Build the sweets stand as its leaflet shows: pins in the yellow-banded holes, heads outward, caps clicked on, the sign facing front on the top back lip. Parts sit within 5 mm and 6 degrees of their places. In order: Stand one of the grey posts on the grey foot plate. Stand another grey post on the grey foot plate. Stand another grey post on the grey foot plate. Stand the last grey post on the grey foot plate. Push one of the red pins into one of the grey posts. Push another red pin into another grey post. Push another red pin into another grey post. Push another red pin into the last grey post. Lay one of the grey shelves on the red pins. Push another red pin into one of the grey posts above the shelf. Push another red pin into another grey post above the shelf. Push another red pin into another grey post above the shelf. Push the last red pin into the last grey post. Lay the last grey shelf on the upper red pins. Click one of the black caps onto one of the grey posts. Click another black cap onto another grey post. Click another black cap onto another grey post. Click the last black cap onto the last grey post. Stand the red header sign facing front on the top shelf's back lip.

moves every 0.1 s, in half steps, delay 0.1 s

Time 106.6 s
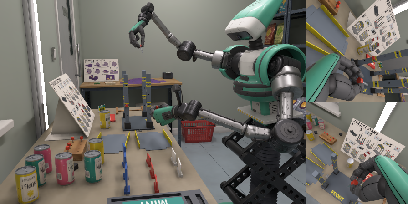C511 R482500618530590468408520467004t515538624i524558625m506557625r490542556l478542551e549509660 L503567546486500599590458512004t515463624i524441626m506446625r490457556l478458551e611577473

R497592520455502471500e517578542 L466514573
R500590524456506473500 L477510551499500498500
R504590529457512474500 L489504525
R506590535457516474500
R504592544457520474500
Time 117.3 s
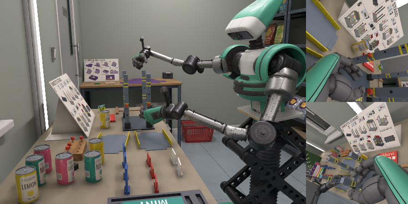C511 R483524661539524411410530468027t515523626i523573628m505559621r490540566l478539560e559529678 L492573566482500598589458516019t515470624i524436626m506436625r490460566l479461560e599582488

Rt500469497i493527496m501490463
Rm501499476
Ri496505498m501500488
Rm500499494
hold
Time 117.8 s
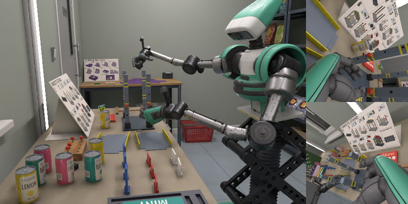C511 R483524661539524411410530468071t515488623i515605624m506544576r490540566l478539560e559529678 L492573566482500598589458516019t515470624i524436626m506436625r490460566l479461560e599582488

R509504499501496504500t501508502i500491502m500500499 L503496490
R531520495505486514500t500514502i500485502 L508482467
R553536492509476526500t500515499i500484496 L513460446
R571548489512468533500t500511496i500488492 L519428444e507474451
R580554488514464537500t500508490i500490484 L522406452
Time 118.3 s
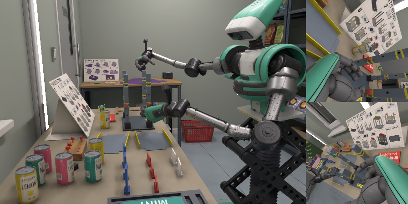C511 R491529660546533418411520459047t515503624i515587623m506544574r490540566l478539560e563534681 L494567559482500598589458517019t515470624i524436626m506436625r490460566l479461560e600581484

R581556486512462538500t501511484i501490487e561530540 L524396458
R582556484512460538500t501510487i501490492 L523394459
R580560482512460538500t501512492i502490498 L521396458
R579566476512462538500t501510497i501494499 L521398458
R577570470512462538500t501505499i501495500 L521402460
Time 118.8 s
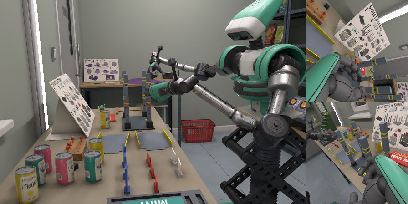C511 R512545657555560441427499432022t517520607i517571608m506544574r490540566l478539560e579541691 L500541547482500598589458517019t515470624i524436626m506436625r490460566l479461560e599572473

R573574465514462537500i500497500 L520412466
R570578460514462537500e558486523 L515432472
R564580455511464536500t500502500e550512511 L510454480
R557582449510468535500t500503500e543536501 L505476489
R552586446510470532500t500502499i501497499m500500499l500500499
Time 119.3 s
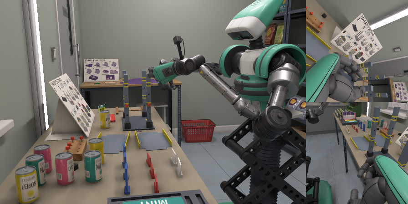C511 R529566647546582467456489411016t517524607i517567608m506544574r490540566l478539560e595540698 L504522540482500598589458517019t515470624i524436626m506436625r490460566l479461560e597564468

R547588442512470531500t500502500i500499500m500499500l501500500
R542588438511470529500t500501499i500498499m500499500
R542590438511472529500t500501500i500501500m500500501
R541590441508474529500i500501500
R544592444507476527500e523524494
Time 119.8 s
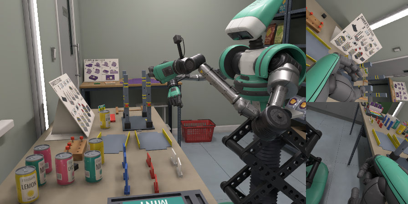C511 R541591632528595487485491402012t517527606i518566607m506543574r490540566l479539560e603551696 L504522540482500598589458516019t515470624i524436626m506436625r490460566l479461560e597564468

R546594450507476524500
R547596459508478521500
R549596465507482520500
R552600473506484518500
R554600479504486517500
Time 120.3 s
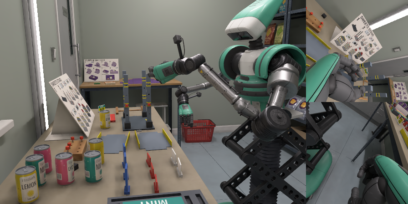C511 R552617621510599498506497400013t517527606i518566608m506543575r490540566l479539560e609557694 L504522540482500598589458516019t515470624i524436626m506436625r490460566l479461560e597564467

R555600488504490512500
R555600495504492509500
R557600504502494506500
R556598509501496504500
R556598514
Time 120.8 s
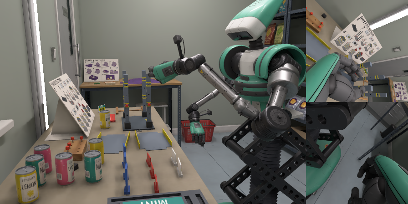C511 R566643620502600501515501401013t517527606i518566608m506543575r490540566l479539560e618563690 L504522540482500598589458516019t515470624i524436626m506436625r490460566l479461560e597564467

R557598518
R558598520
R557596518
R554594518
R538564512
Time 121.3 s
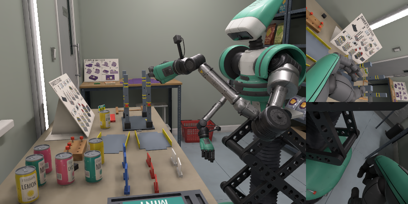C511 R582669624501600501515501401013t517527606i518566608m506543575r490540566l479539560e626568685 L504522540482500598589458516019t515470624i524436626m506436625r490460566l479461560e597564467

R516526506
hold
hold
hold
R500500500
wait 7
R507516513
